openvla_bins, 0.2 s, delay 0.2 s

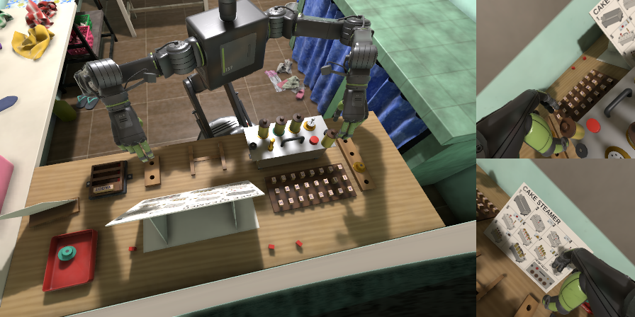R -282 -36 677, -2 47 88, 37 82 -43, 55, tips 15 12 124, 24 82 125, 6 82 125, -10 40 66, -22 39 60. L 347 -109 766, -1 47 88, -2 -88 47, 55, tips 15 -11 124, 24 -82 125, 6 -82 125, -10 -40 66, -21 -39 59. Base. Camera 1645, 1 -47 -88

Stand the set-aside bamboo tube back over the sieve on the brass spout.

128 128 128 128 128 128 145 128 128 128 128 128 128 128 128 128 128 128 128 128 128 128 128 137 143 128 128 128 147 128 128 128 128 128 128 128 128 128 128 128 128 128 128 128 128 128 128
